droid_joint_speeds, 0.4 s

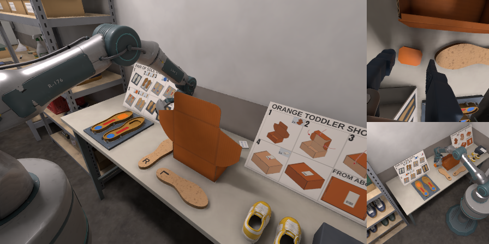R joints 19 67 62 3 59 -80, 672 -207 53, -12 9 -99, -85 50 15, 69. Torso joints 303. Base. Camera -56 -512 613, 78 30 -54, 37 -93 1

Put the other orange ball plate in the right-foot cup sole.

[0.00, 0.06, -0.10, 0.00, 0.04, 0.00, 0.23, 0.000, 0.000, 0.000, 0.000]
